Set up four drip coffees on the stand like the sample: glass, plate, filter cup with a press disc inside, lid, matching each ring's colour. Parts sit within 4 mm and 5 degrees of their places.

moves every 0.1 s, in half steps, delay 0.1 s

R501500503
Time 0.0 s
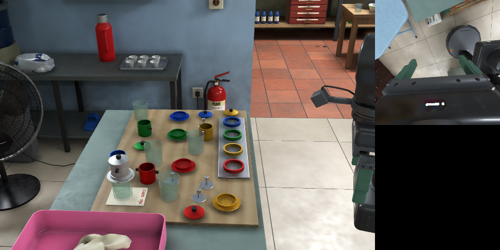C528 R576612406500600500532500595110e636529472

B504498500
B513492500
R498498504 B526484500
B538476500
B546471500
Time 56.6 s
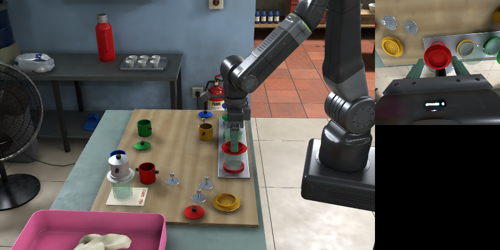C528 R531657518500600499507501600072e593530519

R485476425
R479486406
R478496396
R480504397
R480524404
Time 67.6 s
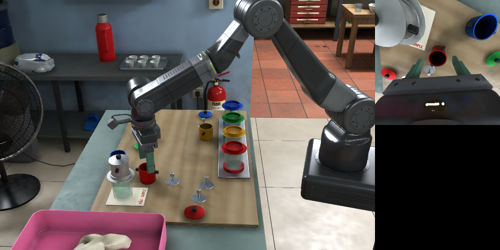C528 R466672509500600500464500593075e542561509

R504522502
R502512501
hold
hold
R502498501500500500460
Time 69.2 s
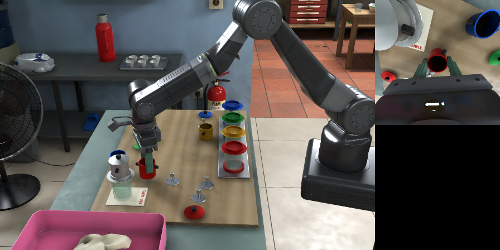C528 R467669509500600500473500596049e544558510

R549446510501536498500
R564450511500536500500
R572456513500538500500
R577462513500538500500
R580468515498538499500
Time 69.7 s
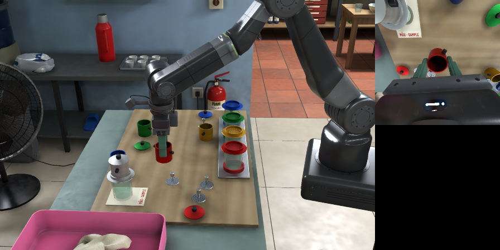C528 R483657512500600500508500600049e560545513

R581474513498538499500
R580476515501540498500
R583476514501540498500
R583476514500538500500
R583478514500538500500
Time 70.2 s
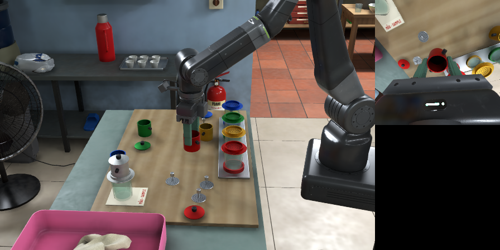C528 R504651515500600500543500590049e578535517

R583482514500538500500
R583484514500538500500
R582488516500538500500
R576494515499538497500
R564502511499536497500
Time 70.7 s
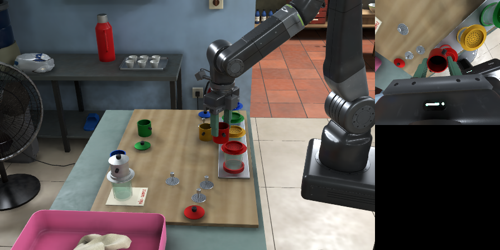C528 R526647519500600500572500570049e596529521

R544510507500534500500
R527516505500532500500
R512512504500520500500
R504504502
hold
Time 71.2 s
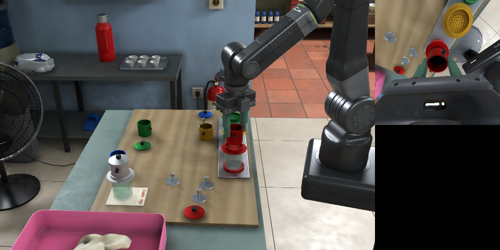C528 R532650520500600500585500553049e600528522

hold
hold
hold
R498500499
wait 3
R502508501
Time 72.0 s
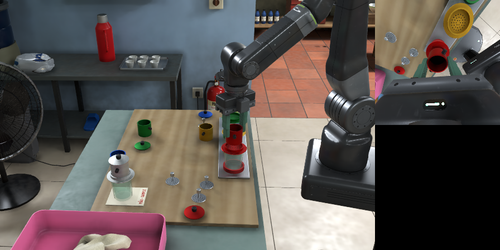C528 R532650520500600500585500553049e600528522

R502516501
R502520501
R502522501
R502518501
R500510500500500500517
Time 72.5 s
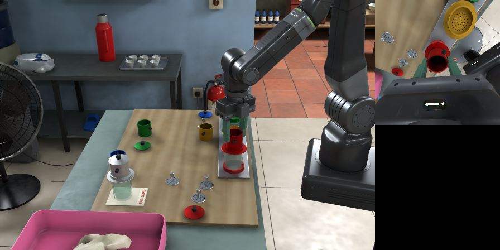C528 R532655520500600500585500553049e596529520

hold
R502500501
hold
hold
hold
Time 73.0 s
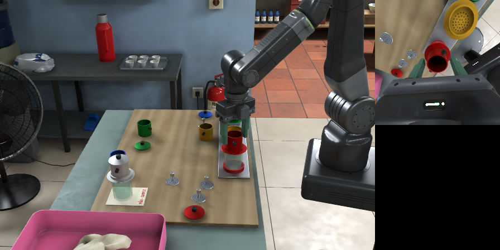C528 R532656520500600500585500553066e595529520

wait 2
R502472501
R497448501
R476446503
R450460505500500500509
R419482507
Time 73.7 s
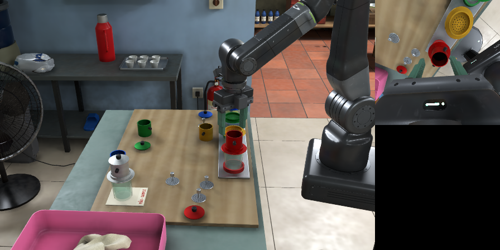C528 R527646521500600500585500553066e598528522

R399500508
R389516509
R390522512
R392524511
R393526510
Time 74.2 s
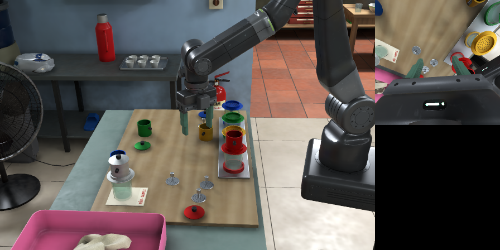C528 R498649523500600500585500553075e574537519

R392526509
R392526511
R393526510
R393526510
R395526510
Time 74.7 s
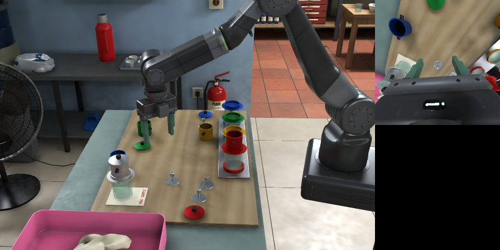C528 R469657525500600500585500553075e549552519

R395528510
R401530509
R408530508
R430528508
R456524506
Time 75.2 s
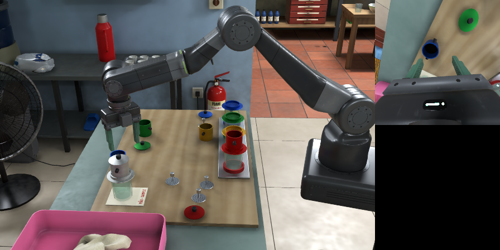C528 R443665528501600500585500553075e530574519

R480512503
hold
R502498501
hold
hold
hold
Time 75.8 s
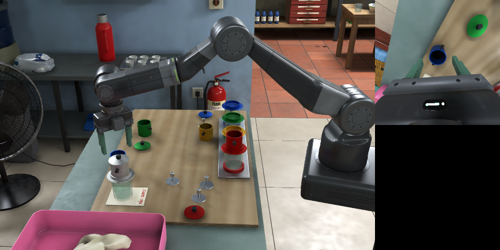C528 R441667528500600500585500553075e528577519

hold
R504496500
hold
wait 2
R504518502
R503534504500502500500
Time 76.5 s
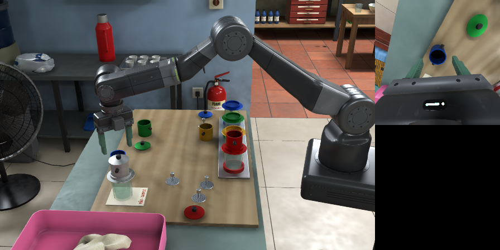C528 R441668528500600500585500553075e528577519

R503540504
R502532501
R503522499
R503512499
R502504501
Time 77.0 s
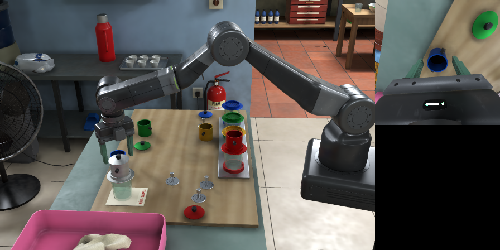C528 R441676528500600500585500552075e526580519

hold
R502498501500500500460
R504498502500500500460
R504498502500500500460
R502496501
hold
R502498501500500500460
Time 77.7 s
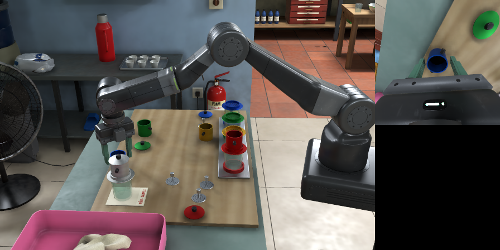C528 R441676528500600500585500552049e526580519

R502496501500500500490
R504484502500500500490
R505472503499500502490
R519462512
R536462526500500500500
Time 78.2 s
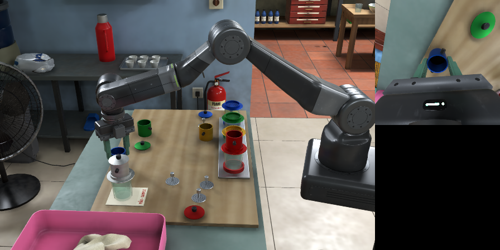C528 R442672529500600500585500552049e528577519

R559462542
R577464552
R585468558500502500500
R587472559
R587474559501504498500
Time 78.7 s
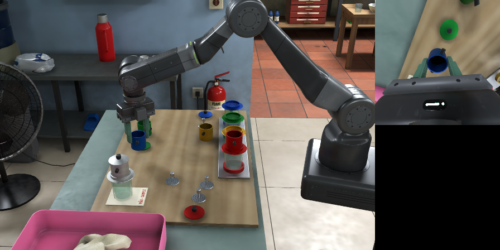C528 R461663542499600500586501551049e541559526

R587476559
R588476560
R588476560500504500500
R588476560
R587478559501504498500
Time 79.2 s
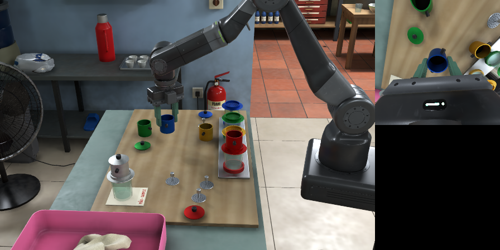C528 R484657558499600500587501549049e557546534

R587478559
R587476559500504500500
R587476559
R587476559501504498500
R587478559
